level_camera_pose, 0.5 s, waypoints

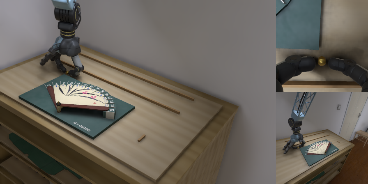R -259 678 1227, -5 100 2, -83 -5 56, 22, tips 0 -24 156, 30 124 157, 0 21 160, -30 125 157. Camera 1472, 4 52 85, 100 -7 0
R435669557495600502417495556022t500500500i500500500m500500500r500500500

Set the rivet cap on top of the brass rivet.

R435668557496600502418495557008t500506502m500492500
